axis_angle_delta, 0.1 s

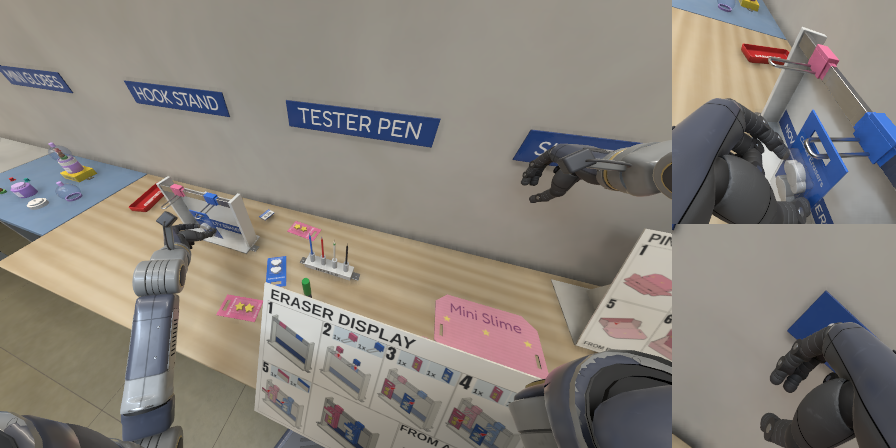R 453 -442 320, 32 -8 -94, 91 -23 33, 27, tips 16 26 124, 23 67 126, 7 67 125, -10 40 66, -21 39 59. L 581 333 132, 79 -35 -50, -40 -92 0, 25, tips 15 -19 124, 16 -73 126, 6 -45 63, -10 -43 56, -22 -42 51. Base. Camera 113 -7 596, 70 -6 -71, -8 -100 0

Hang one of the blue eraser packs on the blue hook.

right position: 0.0 0.0 0.0; gripper: 2.6; thumb: 0.0 -0.1 0.0; index: 0.0 0.0 0.0; middle: 0.0 0.0 0.0; ring: 0.0 0.0 0.0; little: -0.1 0.0 0.0
left position: 1.5 -0.6 0.1; rotation: 0.60 -0.60 0.53 0.1; gripper: 1.0; thumb: 0.1 -1.3 -0.2; index: 0.1 1.2 -0.2; middle: 0.0 0.0 0.0; ring: 0.0 0.0 0.0; little: 0.0 0.0 0.0
base: 0.0 0.0 0.0
